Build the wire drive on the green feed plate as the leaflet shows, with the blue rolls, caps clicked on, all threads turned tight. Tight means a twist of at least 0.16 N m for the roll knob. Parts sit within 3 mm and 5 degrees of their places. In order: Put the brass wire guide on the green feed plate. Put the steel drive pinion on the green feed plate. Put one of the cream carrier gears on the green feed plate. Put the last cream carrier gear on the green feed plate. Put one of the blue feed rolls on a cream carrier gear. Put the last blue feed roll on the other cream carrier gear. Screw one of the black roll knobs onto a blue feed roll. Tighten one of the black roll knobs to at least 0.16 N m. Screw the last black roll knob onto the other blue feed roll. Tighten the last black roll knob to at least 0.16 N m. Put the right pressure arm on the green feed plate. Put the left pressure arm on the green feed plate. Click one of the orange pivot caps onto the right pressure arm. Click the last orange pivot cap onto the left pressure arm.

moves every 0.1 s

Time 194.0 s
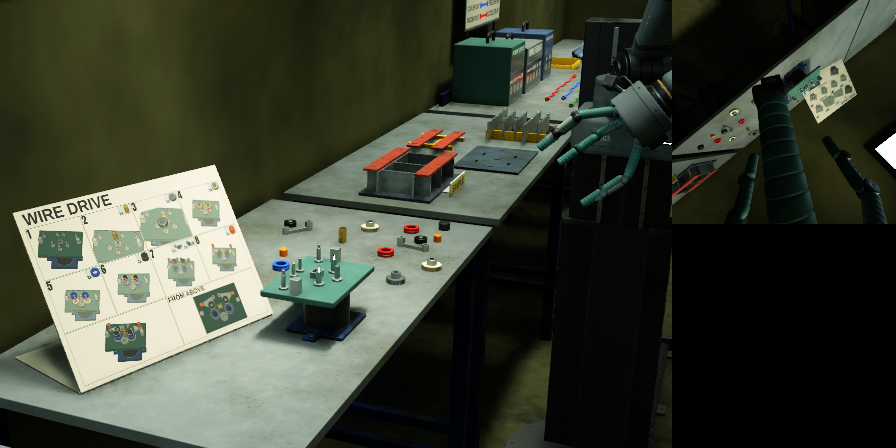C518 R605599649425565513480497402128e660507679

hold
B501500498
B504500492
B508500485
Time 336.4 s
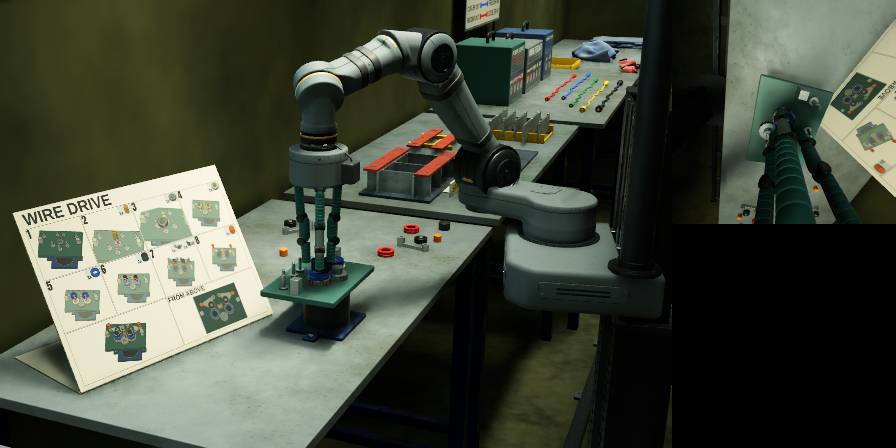C518 R498634636500600500412500452032e545551671

R500500500500556500500
R500500500500556501500e500504501
R499500500500556501500
R499500500500556501500
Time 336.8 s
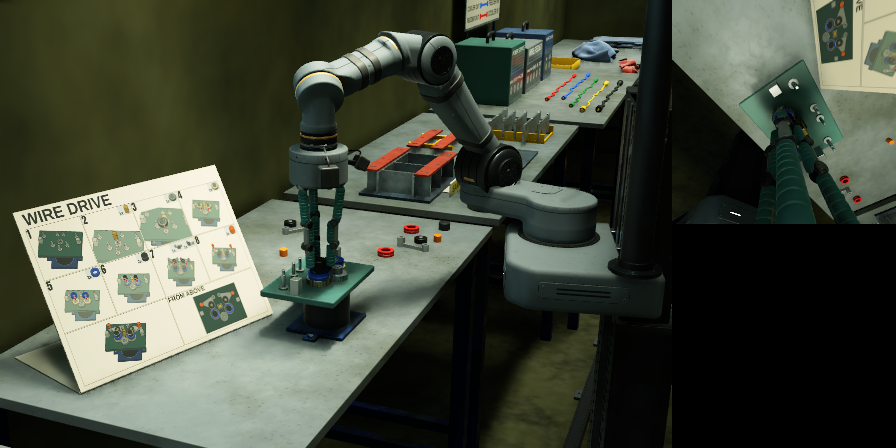C518 R498634636500600500406500533027e545552671

R499500500500556500500
R500500500500556501500
R500500500500556501500
R500500500500556501500
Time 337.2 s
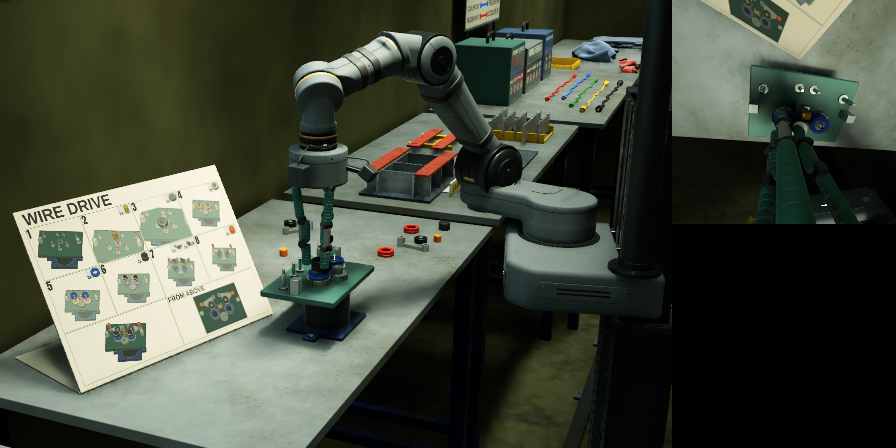C518 R498634636500600500461500592027e545552671

R500500500500556501500e500505501
R500500500500555501500
R500500500500555501500
R499500500501556500500
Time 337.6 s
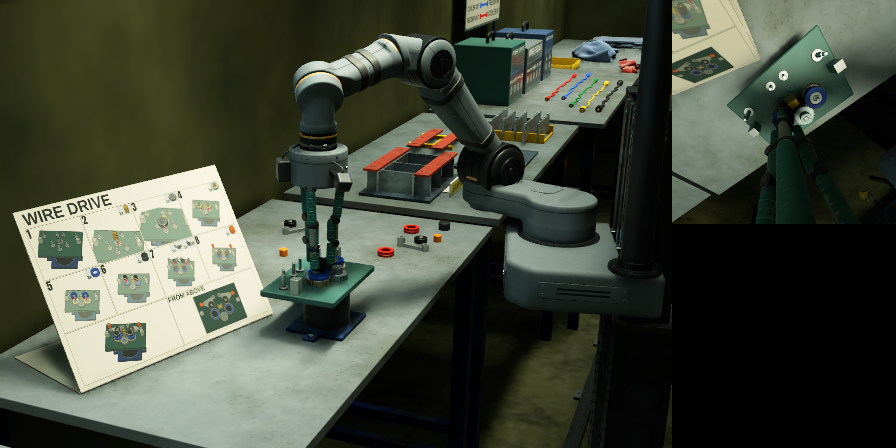C518 R498634636500600500542500591027e545554672

R499500500501556501500
R499500500500556501500
R499500500500556501500
R499500500501556501500e500505500
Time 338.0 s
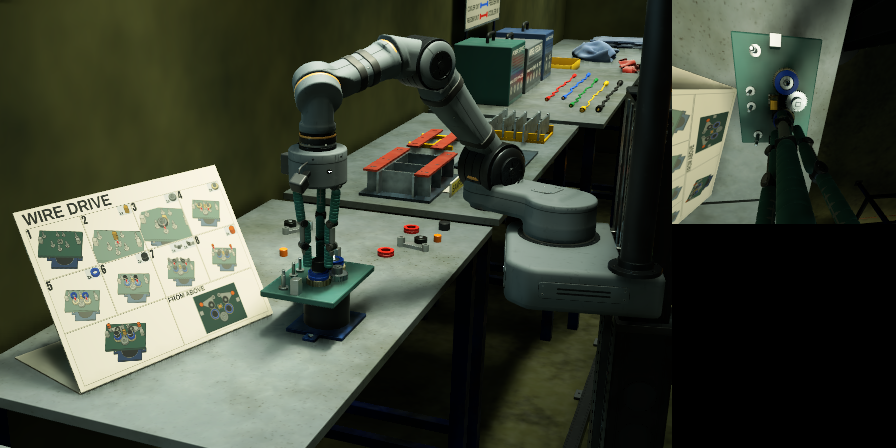C518 R498634636501600500592499540027e545554672

R499500500500556501500
R499500500500556502500
R499500500501556501500
R499500500501552501510
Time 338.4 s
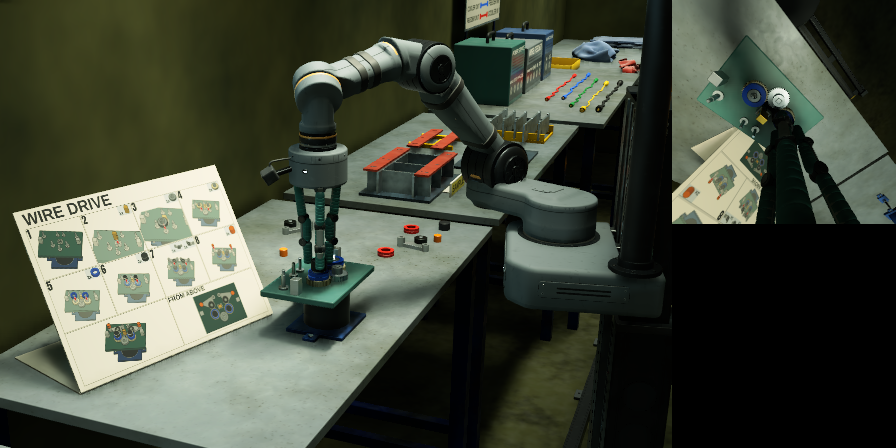C518 R498634636501600500586499450027e545556672

R499500500500533501508
hold
hold
R501500499501496500500
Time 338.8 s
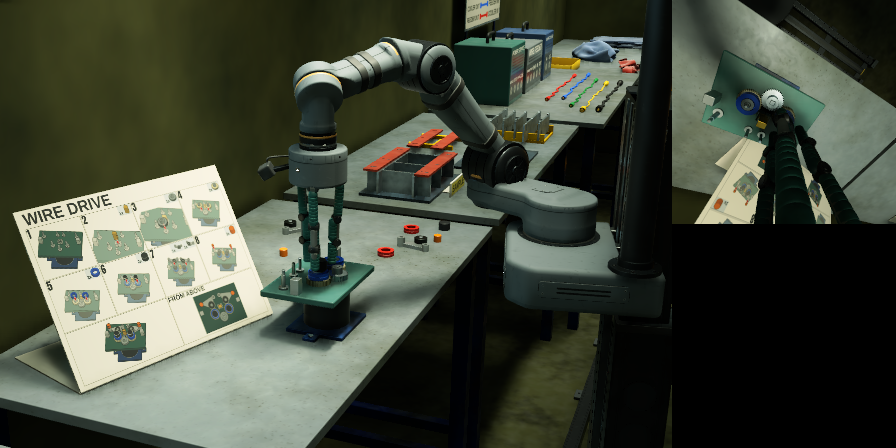C518 R498634636500600500575500434035e545556672

R500500499501477500500
R500500500500456499500
R500500501500445499500
R500500501500444500500e502499501
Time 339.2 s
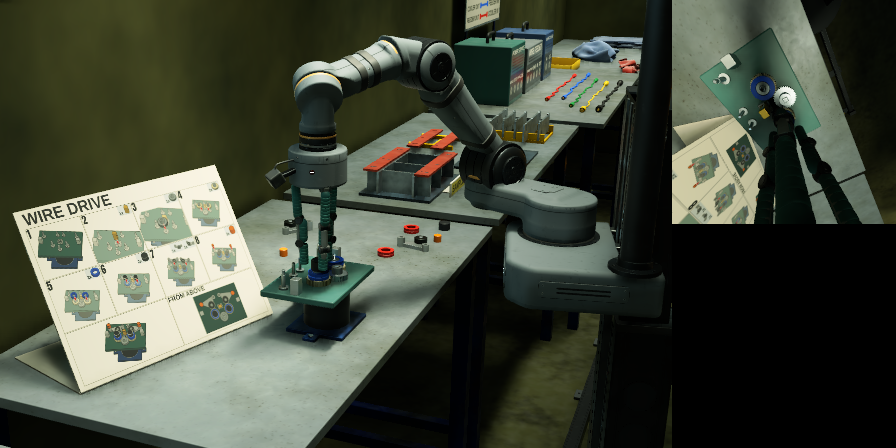C518 R498634636500600500600500493035e545555672

R500500500500444500500
R500500500500444499500
R500500500500445499500
R500500499500445499500
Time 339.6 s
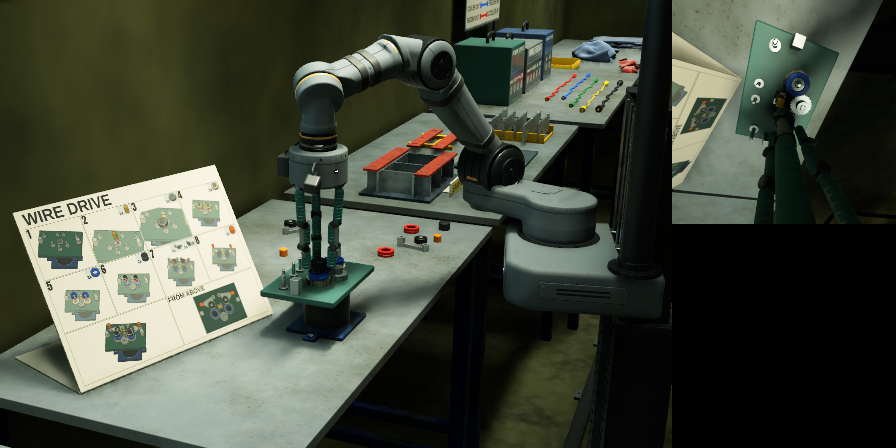C518 R498635636500600500573500569035e545554672

R500499500500444499500
R500500500500444499500
R500500500500444499500
R500500500500444499500
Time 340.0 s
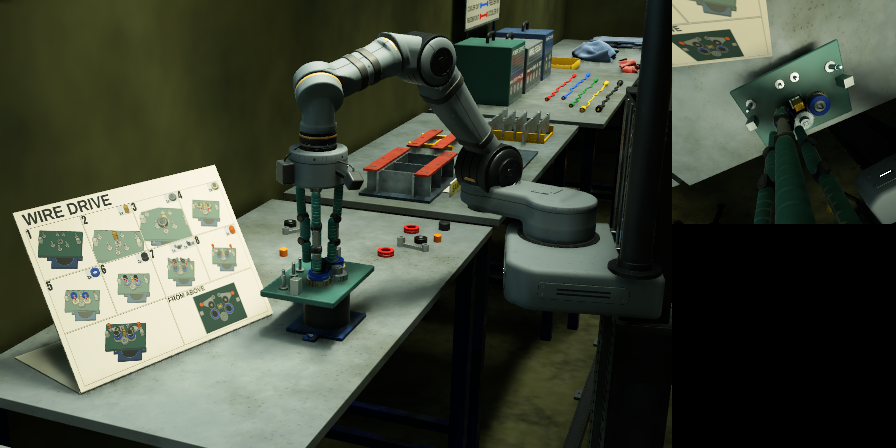C518 R498634636500600500508500600035e545553671

R500500500500444499500e501500501
R500500500500444499500
R500500500500445499500
R500500500500445499500
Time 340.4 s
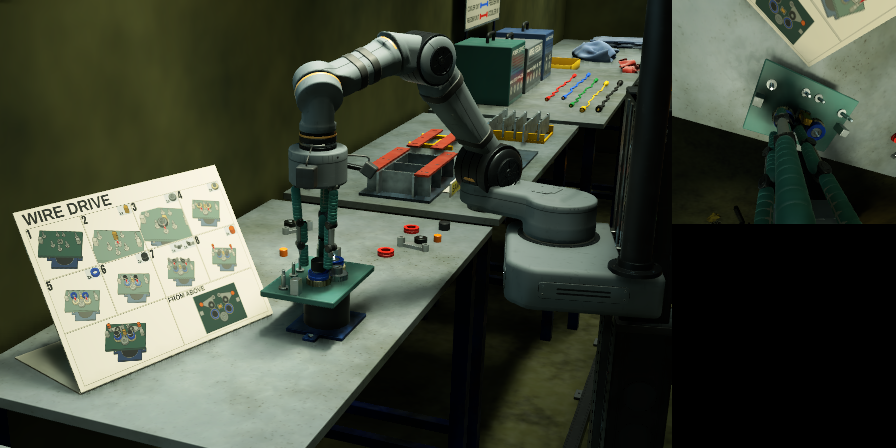C518 R498634636500600500425500566035e545552671

R500500500500444500500
R500500500500444500500
R500500501500444499500
R500500500500444499500
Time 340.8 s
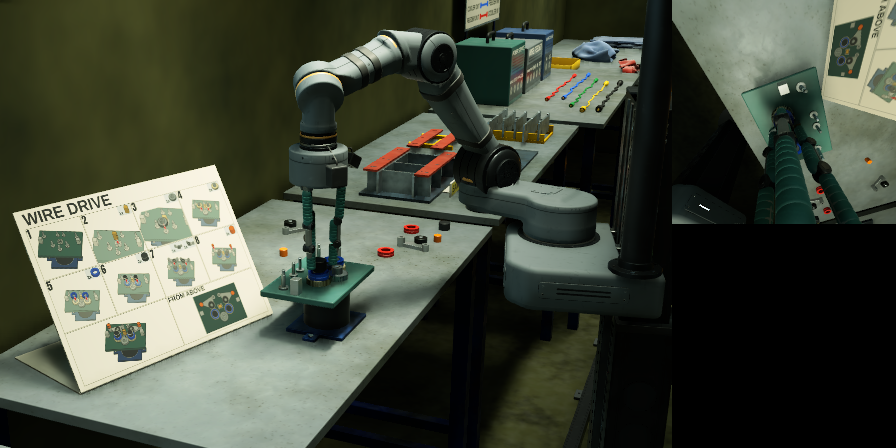C518 R498634636500600500401500488035e545551671

R500500499500444499500e500502500
R500500500500445499500
R500500501500445500500
R500500500500448500500
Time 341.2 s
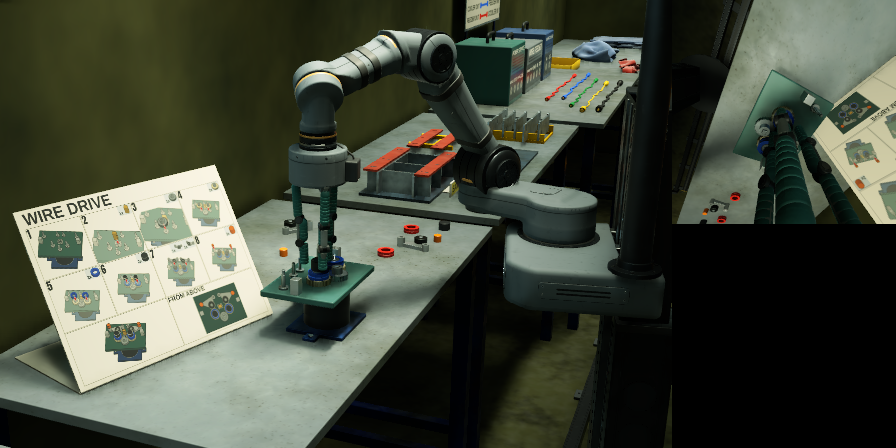C518 R498634636500600500434500425035e545551671

R501500499500467500500
R500500500500488500500
hold
hold
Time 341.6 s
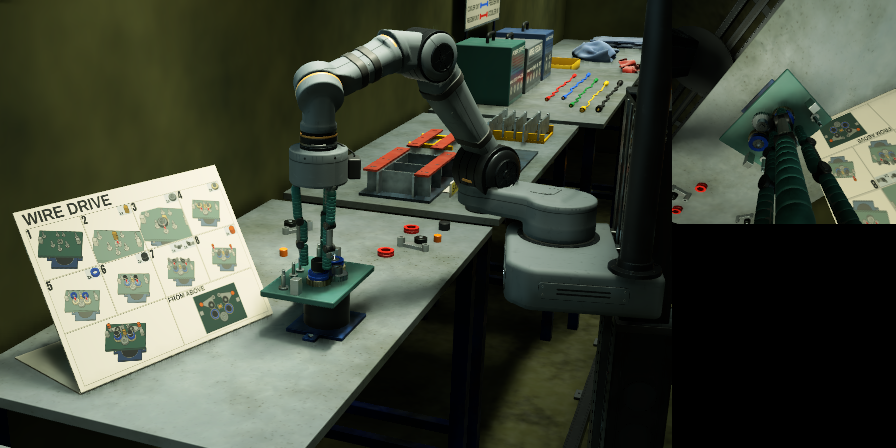C518 R498634636500600500459500409035e545551671

R500500500500524500482
R500500500500547500500
R500500500500555500500
R500500499500556500500e500505502
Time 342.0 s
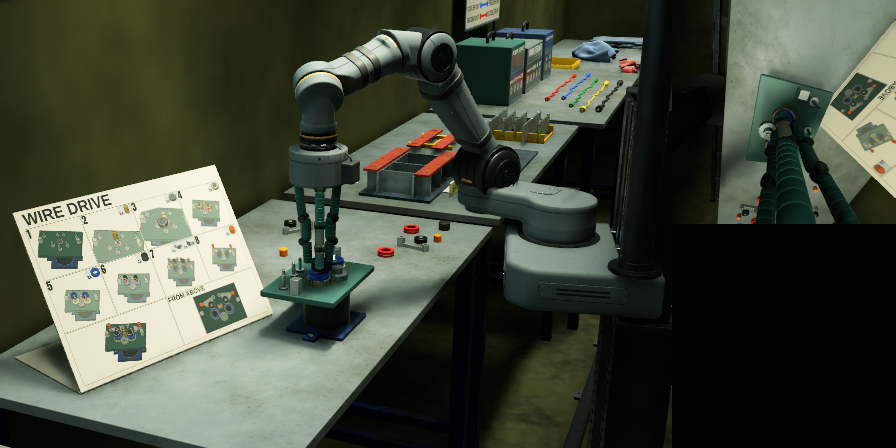C518 R498634636500600500418500443028e545551671

R500500500500556501500
R500500500500556501500
R499500500500556500500
R499500500500556500500
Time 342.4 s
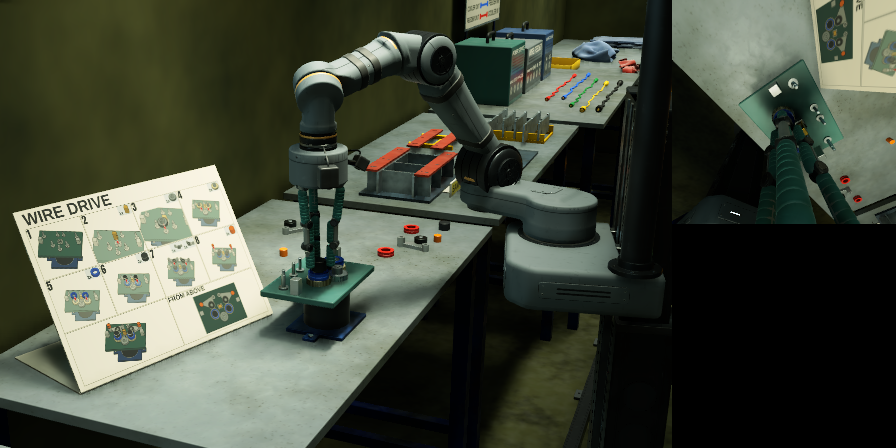C518 R498634636500600500406500533027e545552671

R499500500500556501500
R499500500500556501500
R499500500500555501500
R499500500501556501500
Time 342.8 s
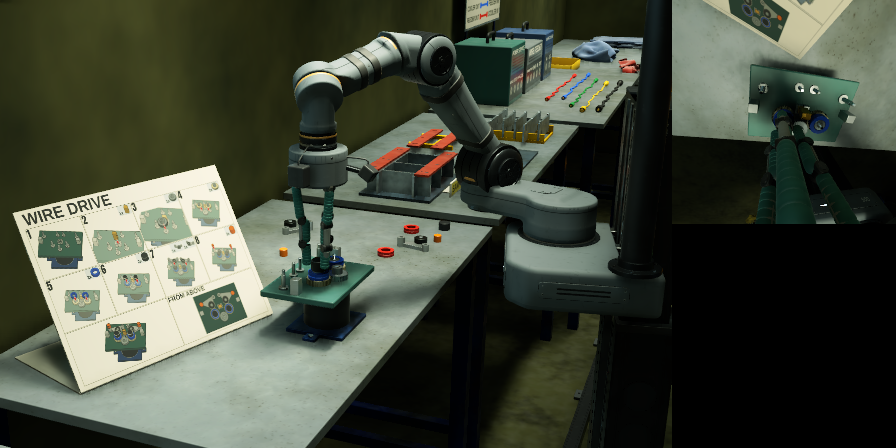C518 R498634636500600500451500587027e545552671

R499500500501556501500e500504500
R499500500500556501500
R499500500500556501500
R499500500500556501500
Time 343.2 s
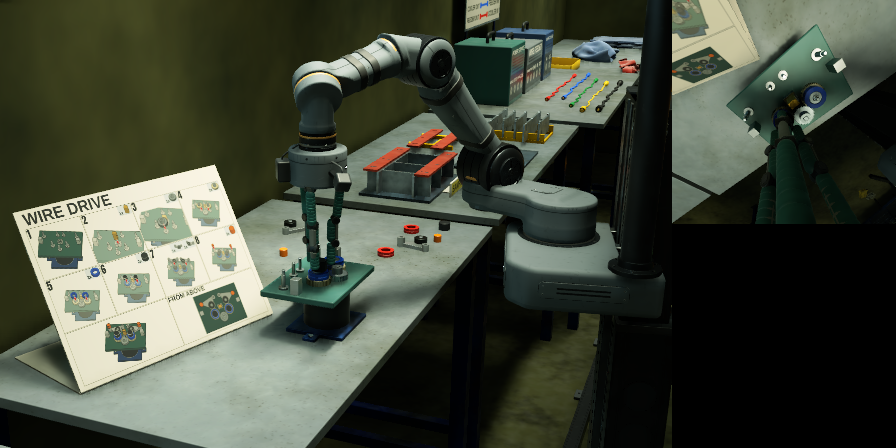C518 R498634636501600500532500595027e545554671

R499500500501556501500
R499500500501555501500
R499500500501556502500e501505500
R499500500501556502500
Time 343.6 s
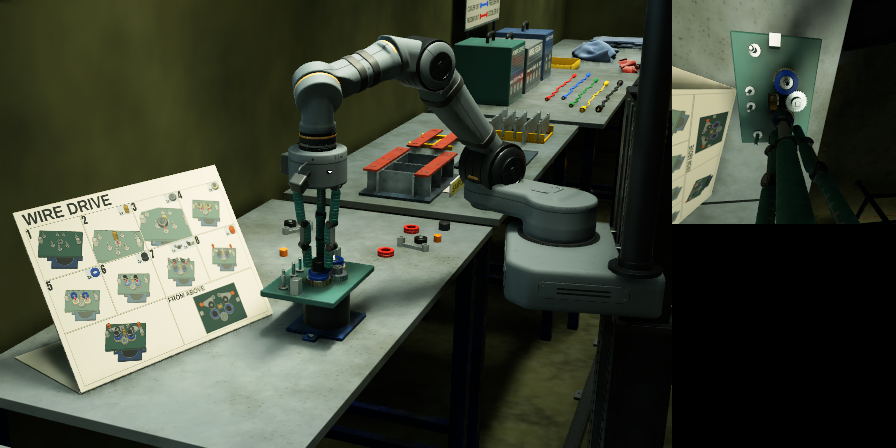C518 R498635636501600500592499539027e545555672

R499500500501556501500
R499500500501556501500
R499500500501555501500
R499500500501552501510
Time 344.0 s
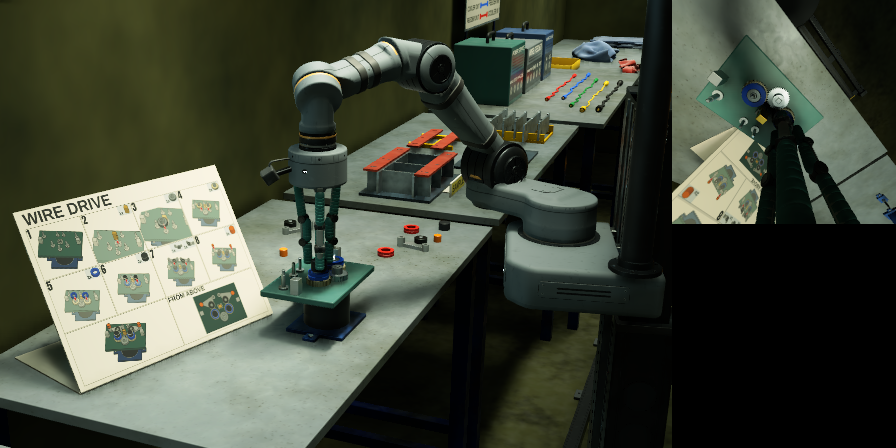C518 R498635636501600499587499450027e545556672

R499500500501533501508
hold
hold
R501500500500496500500
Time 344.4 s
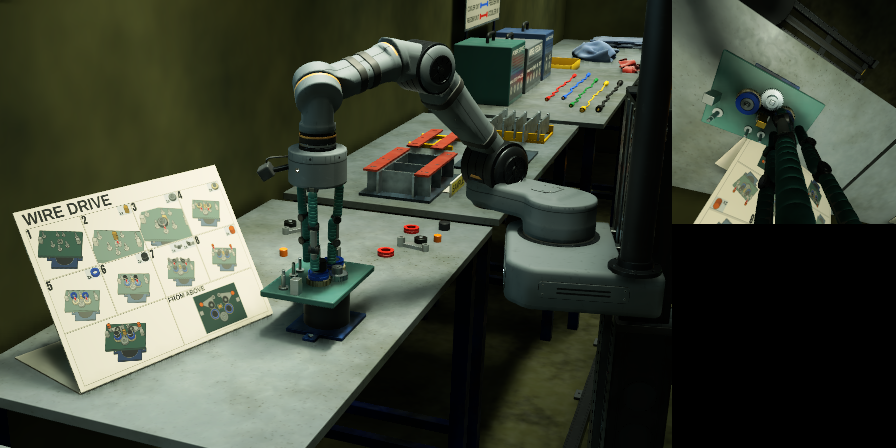C518 R498634636500600500575500434035e545556672

R501500500500477500500
R500500500500456500500
R500500500500446499500
R500500500500444499500e501500501
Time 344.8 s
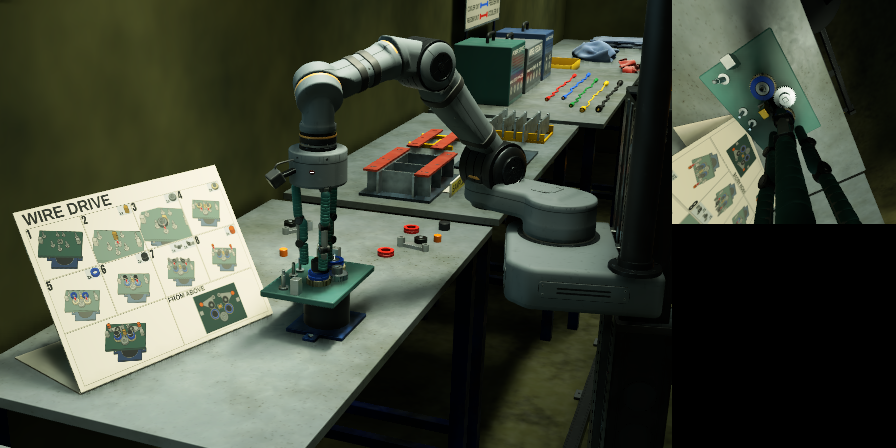C518 R498635636500600500600500493035e545555672

R500500500500444499500
R500500500500444500500
R500500500500444500500
R501500500500444499500
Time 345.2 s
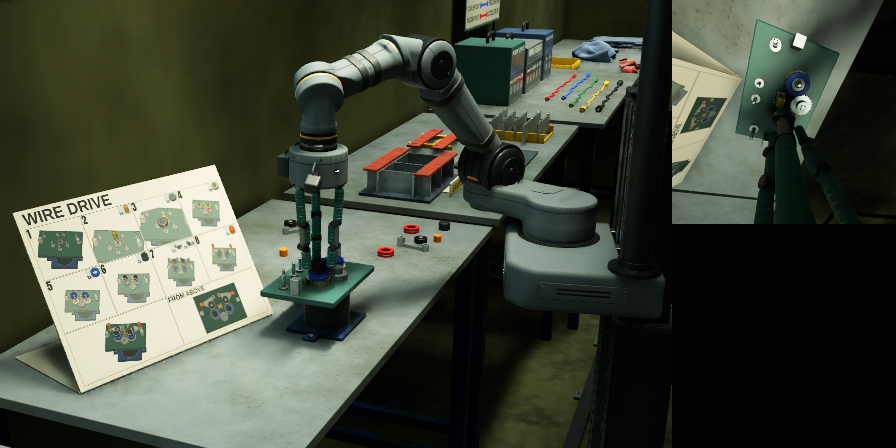C518 R498634636499600500572500569035e545554672

R500499500500445499500
R500500500500445499500
R500500500500444499500
R500500500500444499500
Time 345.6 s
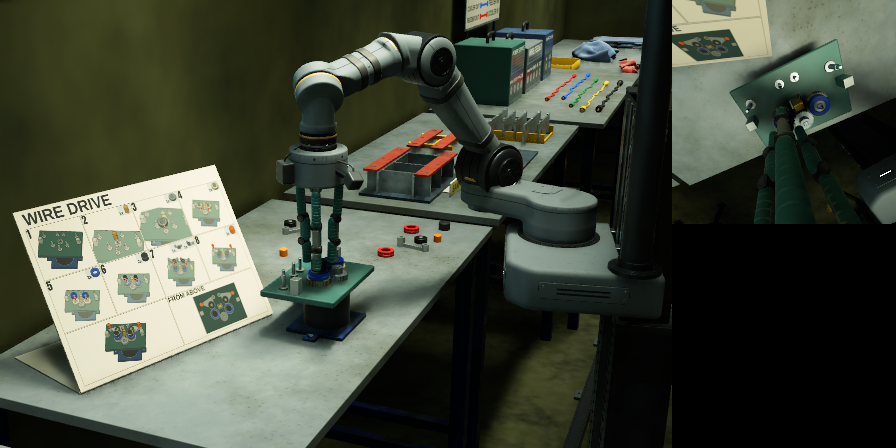C518 R498634636500600500497500600035e545553671

R500500500500444500500
R500500500500444500500e500501500
R500499500500444499500
R500500500500445499500
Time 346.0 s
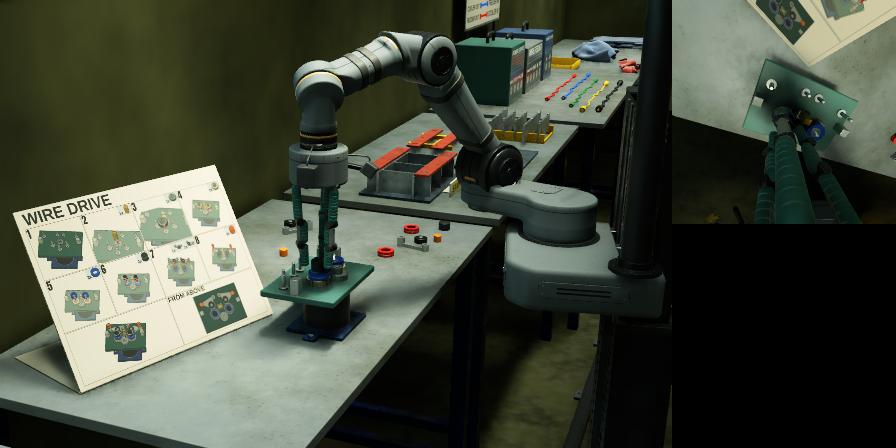C518 R498634636500600500431500573035e545552671

R500501500500445499500
R500500500500444499500
R500499500500444500500
R500500500500444500500
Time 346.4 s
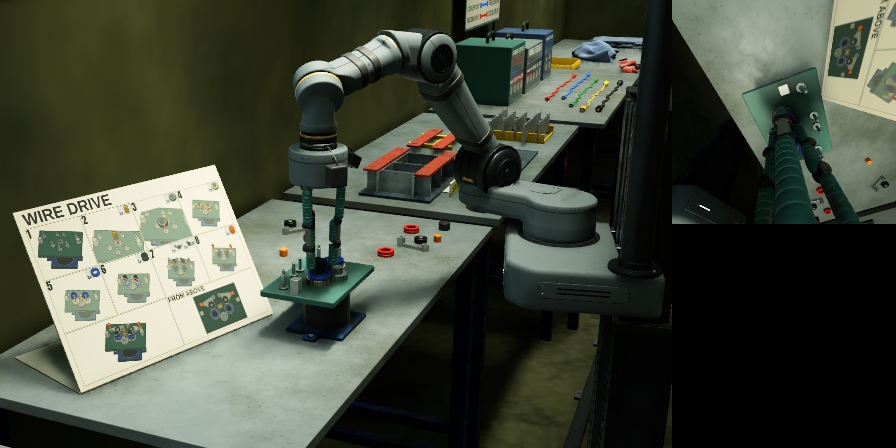C518 R498634636499600500401499488035e545551671

R500500500500444499500
R500500500500448499500
R500500500500468500500
R500500500500488500500
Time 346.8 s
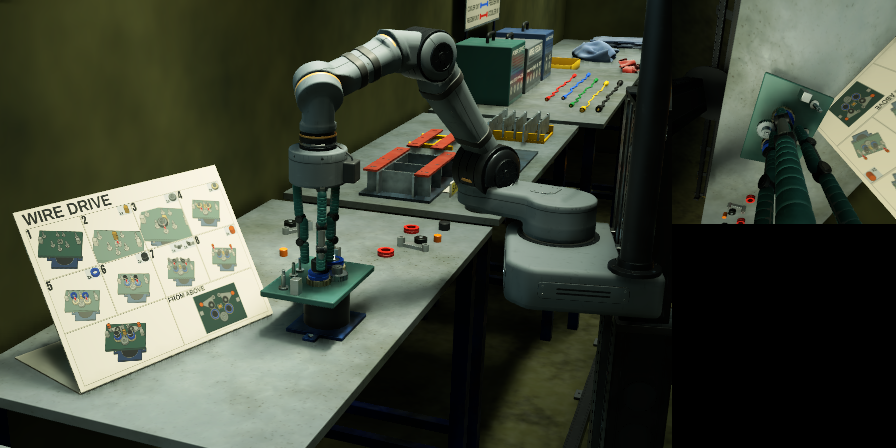C518 R498634636500600500425500434035e545551671

hold
hold
R500500500501524500482e500503500
R501500500501547501500
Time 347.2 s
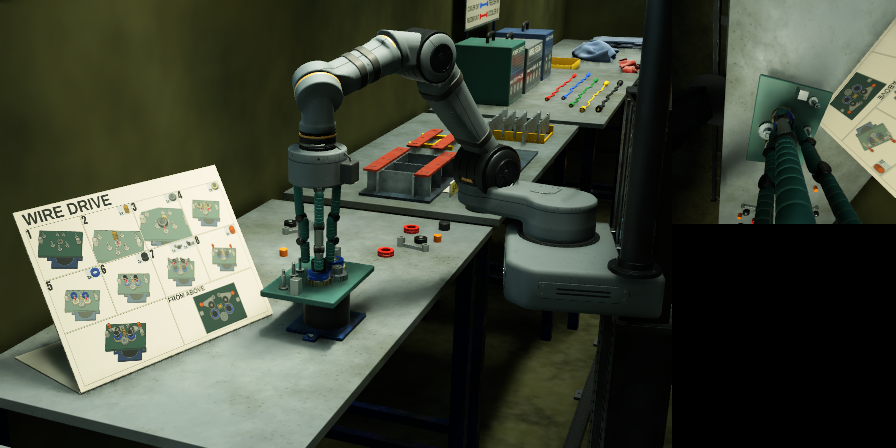C518 R498634636500600500412500452033e545551671

R501500500500555501500
R500500500500556501500
R499500500500556500500
R499500500500556500500e499503501
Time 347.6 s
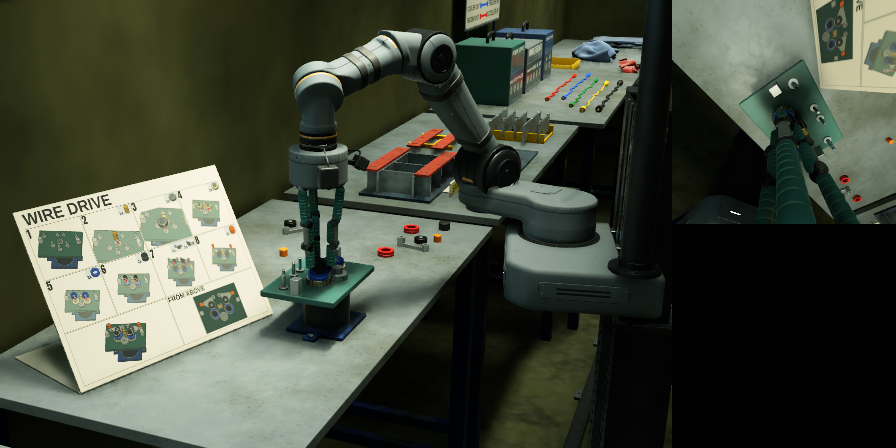C518 R498634636500600500406500533027e545551671

R500500500500556501500
R500500500500556501500
R500500500500556501500
R500500500500556501500e501504502
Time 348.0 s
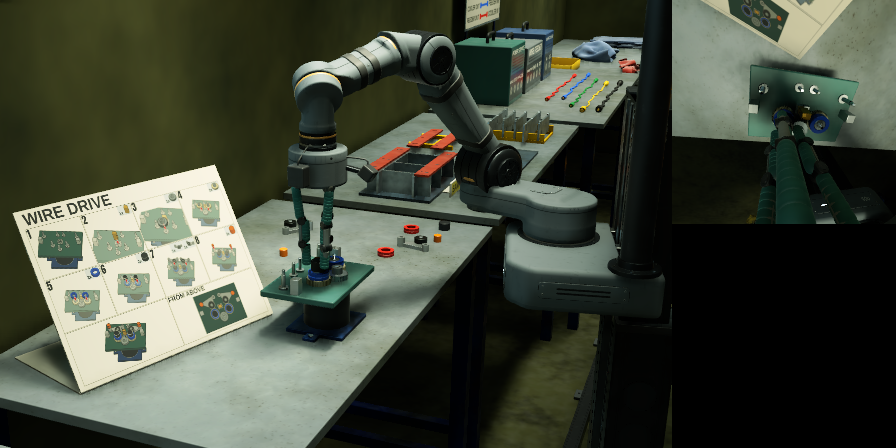C518 R498634636500600500461500592027e545552671

R500500500500555501500
R500500500500555501500
R500500500501556501500
R500500500501556501500
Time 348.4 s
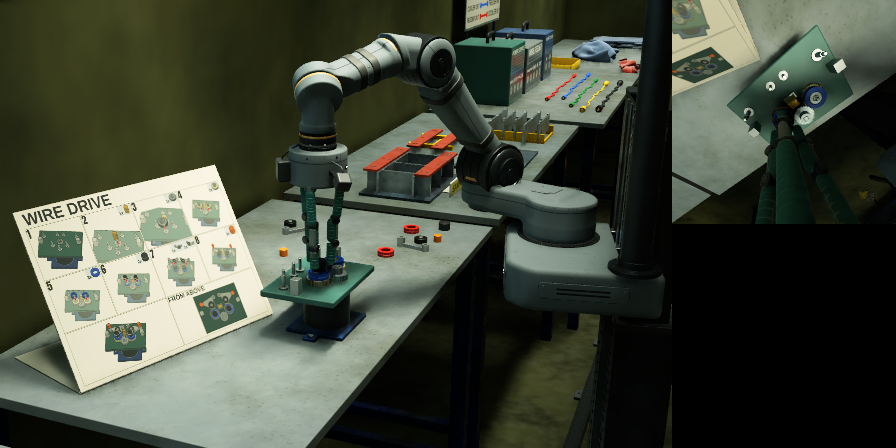C518 R498634636500600500532500595027e545553671

R500500500500556501500
R499500500500556501500e500504501
R499500500501556501500
R499500500500556501500
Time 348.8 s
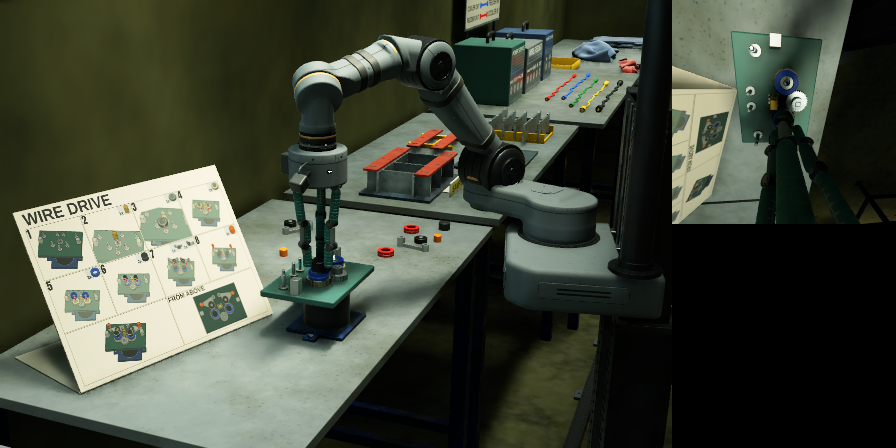C518 R498634636501600500595499530027e545555672

R499500500500556501500
R499500500501555501500
R499500500501555501500e500507500
R499500500501552501510
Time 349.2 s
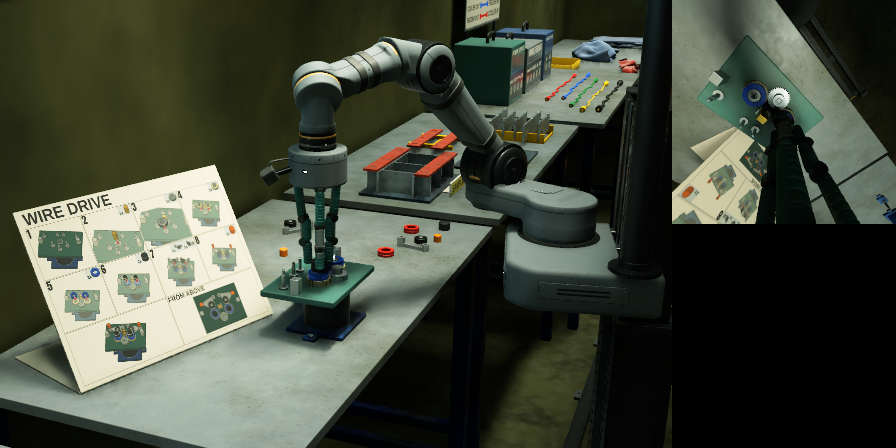C518 R498634636501600500591499459027e545556672

R499500500500533501508
R500500499500512501500
hold
R500500500500496500500
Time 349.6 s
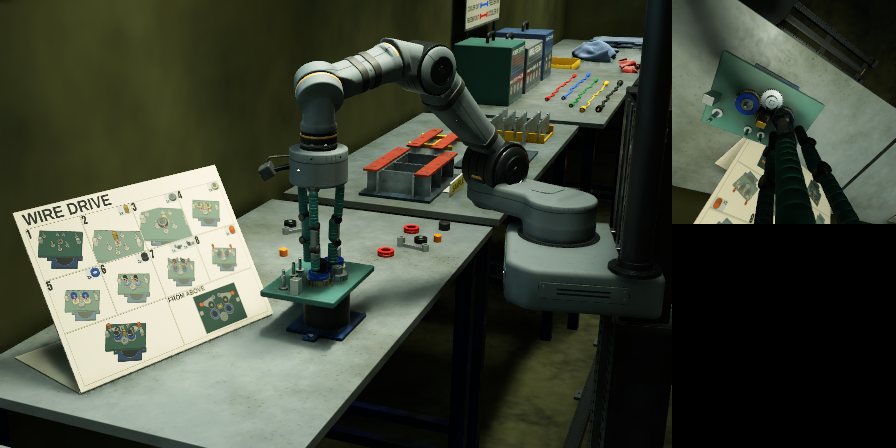C518 R498634636500600500575500434035e545557672

R500500501500477499500
R500500501500456499500
R500500500500446500500
R500500500500444500500
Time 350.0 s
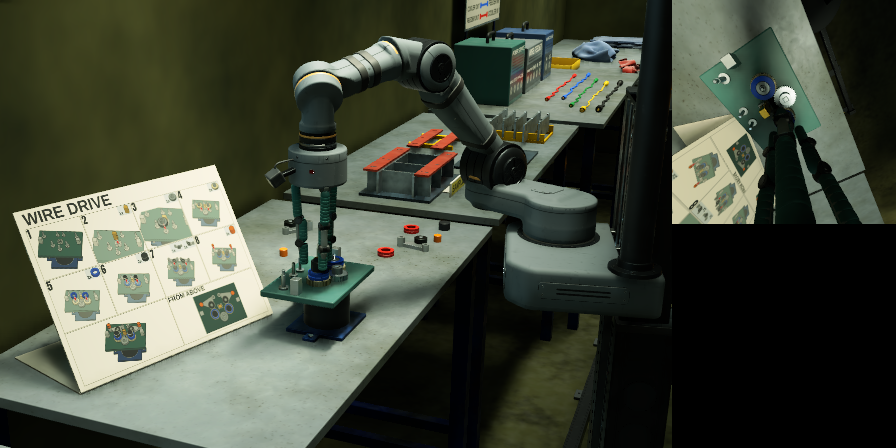C518 R498634636500600500600500493035e545556672

R501500499500444499500
R500500500500444499500
R500500500500444500500
R500500500500444500500
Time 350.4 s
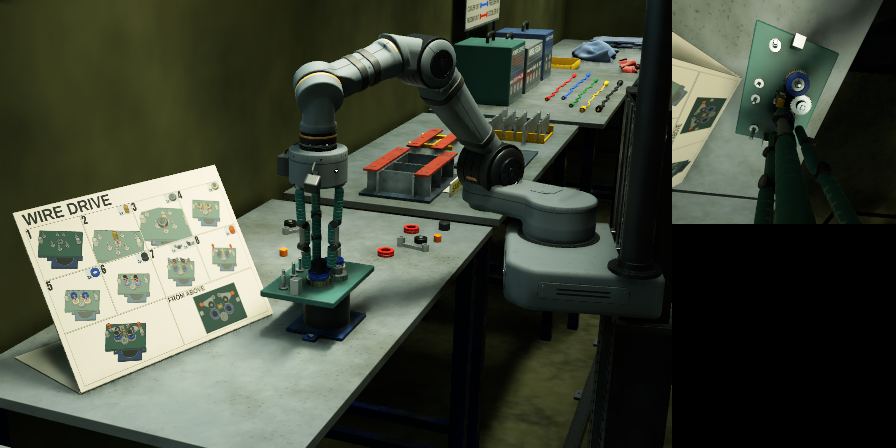C518 R498634636500600500572500569035e545554672

R500500500500444499500
R500500500500445499500
R500500500500445499500e501500501
R500500500500444499500
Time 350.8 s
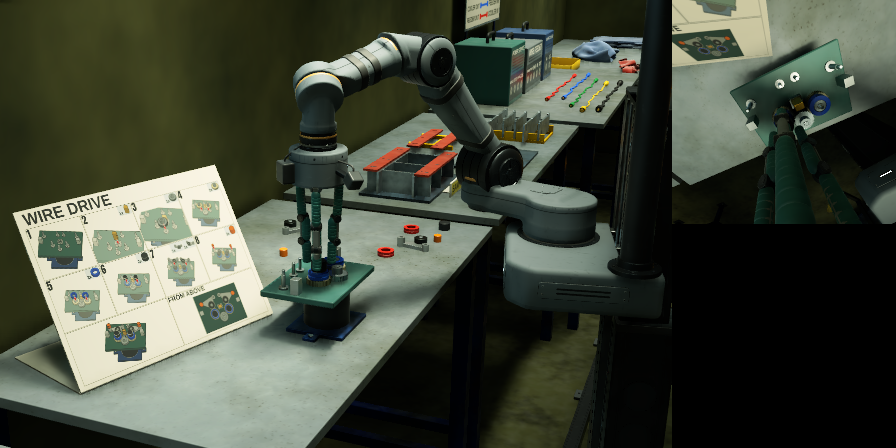C518 R498634636500600500498500600035e545553671

R500500500500444499500
R500500500500444500500
R500500500500445500500
R500500501500444499500
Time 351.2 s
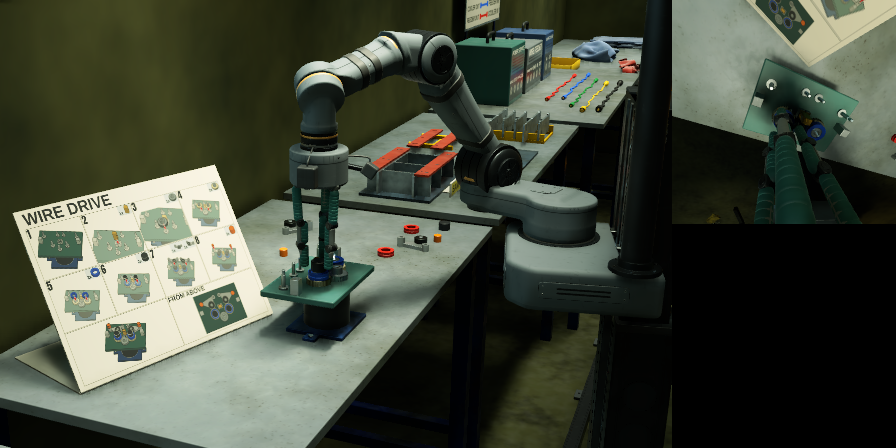C518 R498634636499600500424500565035e545552671

R500500500500444499500
R500500499500444499500
R500499500500445499500e499502500
R500500500500445500500
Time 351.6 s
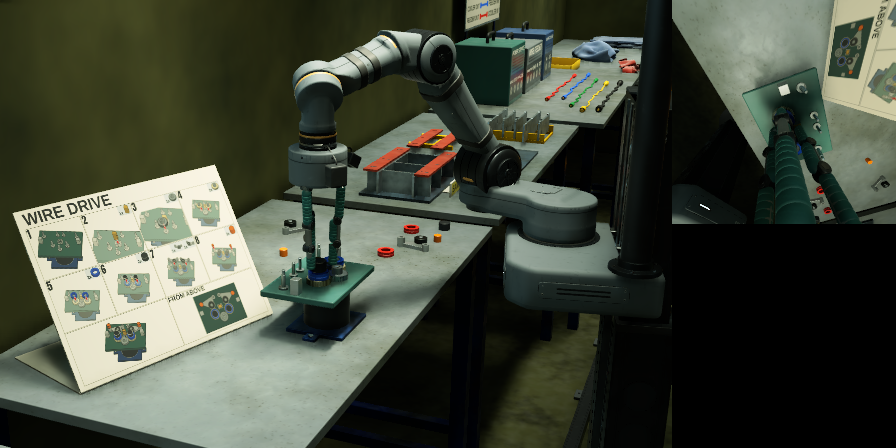C518 R498634636500600500400500498035e545552671

R500500500500444500500
R500500500500444499500
R500500500500444499500
R500500500500448500500
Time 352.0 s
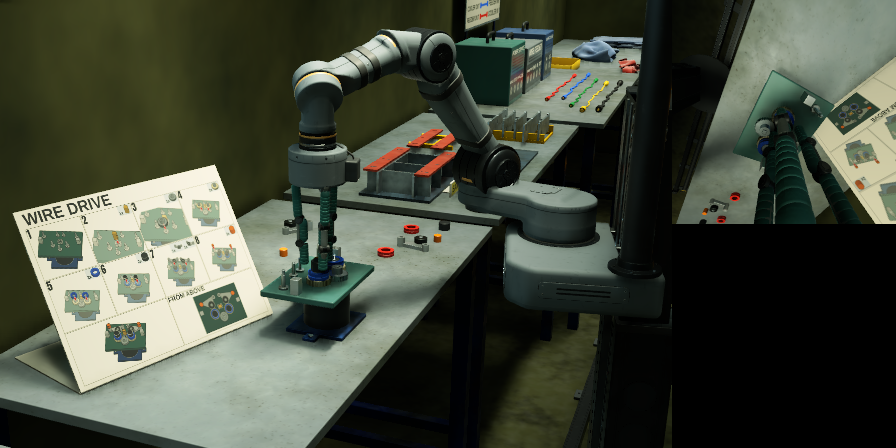C518 R498634636500600500442500419035e545551671

R500500500500468500500
R500500500500488500500
hold
hold
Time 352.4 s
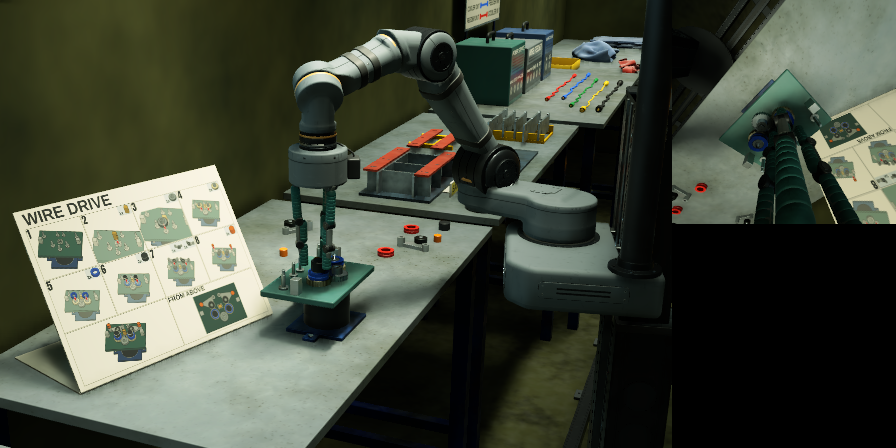C518 R498634636500600500459500409035e545551671

R500500500501522500482
R500500500501544500500
R500500500500552501500e500504501
R500500500500552501500
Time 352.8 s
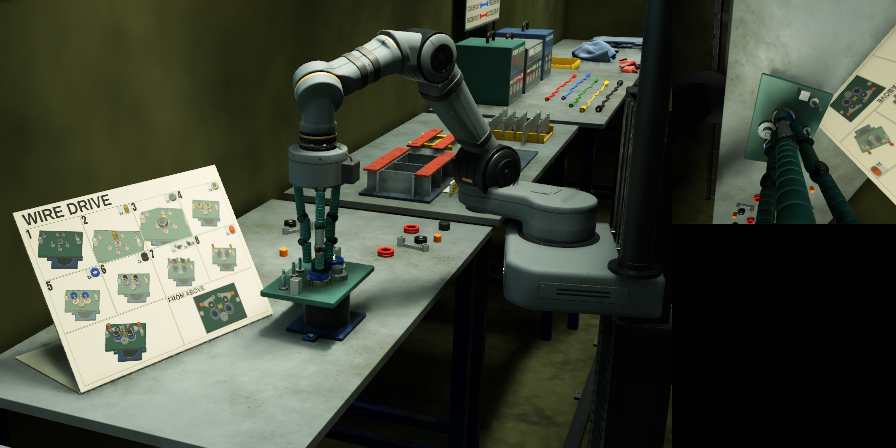C518 R498634636500600500414500448028e545551671

R500500500500552501500
R500500499500553500500
R500500499500552501500
R500500499500552501500
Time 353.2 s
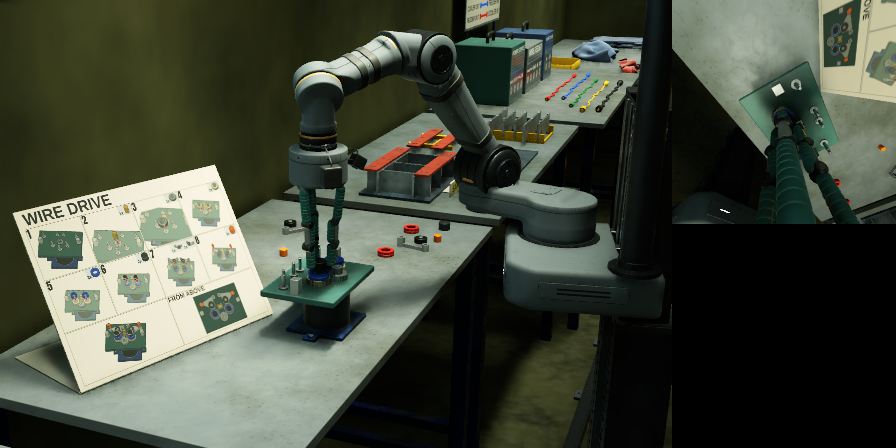C518 R498634636500600501403500524027e545552671

R500500499499552501500
R499500499499552501500
R499500500500552501500e500505502
R499500500500553501500
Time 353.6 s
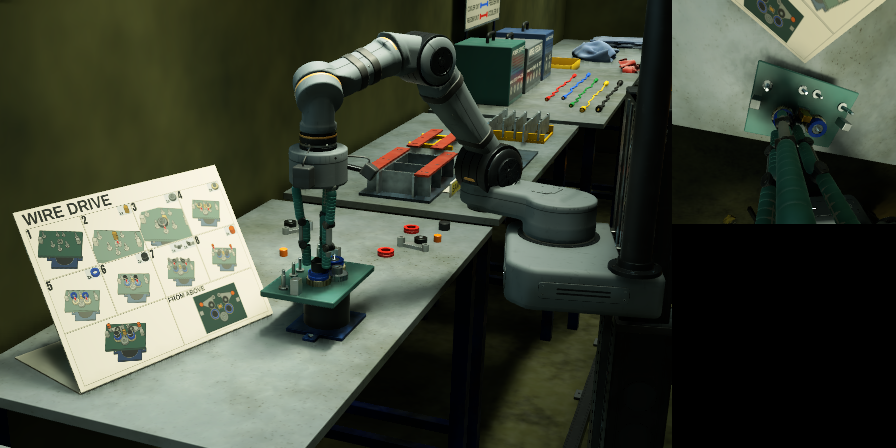C518 R498634636500600501448499585027e545553671

R499500500500553501500
R499500500500552501500
R499500500500552501500
R499500500500552502500
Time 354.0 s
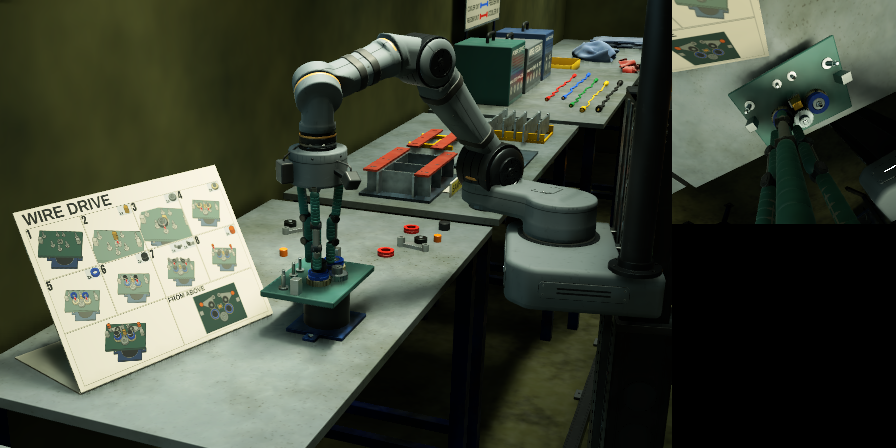C518 R498634636501600500523500597027e545553671

R499500500500552501500
R499500500501552501500
R499500500501553501500
R499500500501552501500e500505500
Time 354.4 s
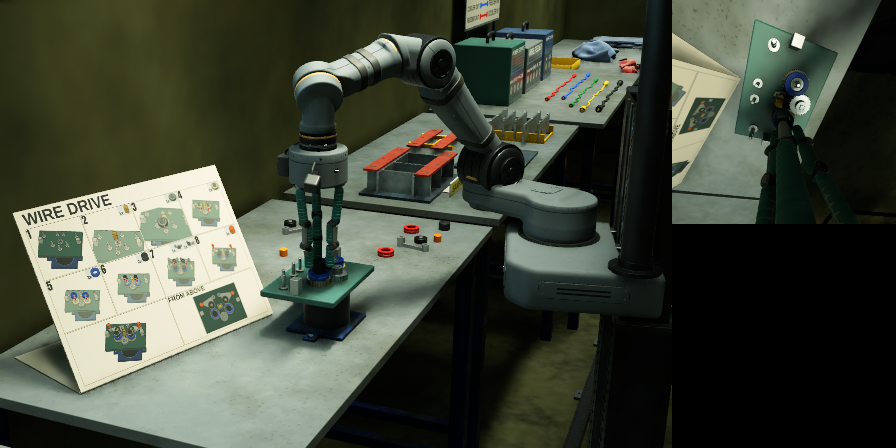C518 R498634636500600500579500561027e545554672

R499500500500552501500
R499500500500549501510
R499500500501531501508
hold
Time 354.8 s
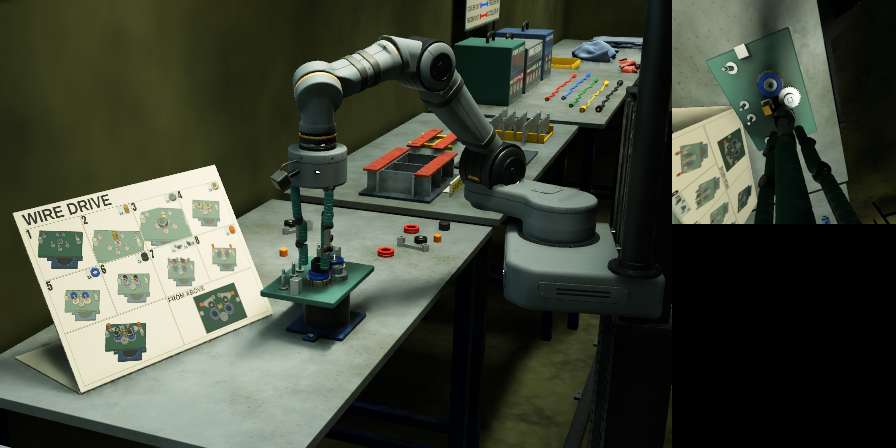C518 R498634636500600500600500500034e545555672

R501500499500501500500
R501500500500496500500
R500500501500479500500
R500500500500459500500
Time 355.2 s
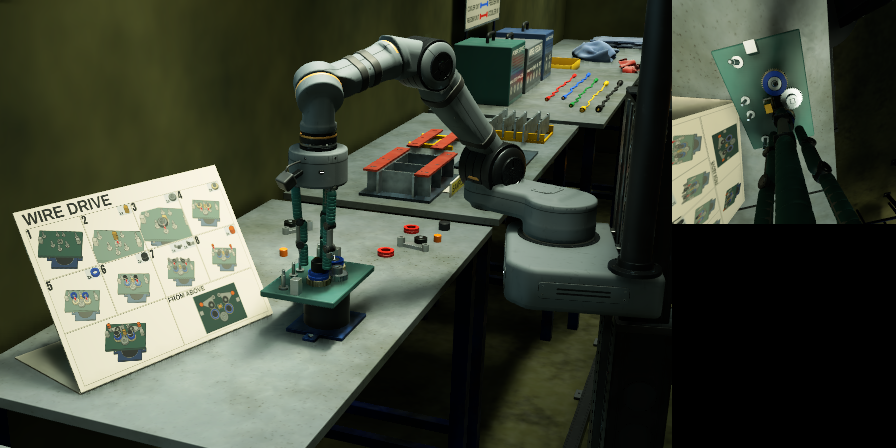C518 R498634636500600500599500512035e545555672

R500500500500450499500
R500500500500448499500
R500500500500448499500
R500500500500448499500
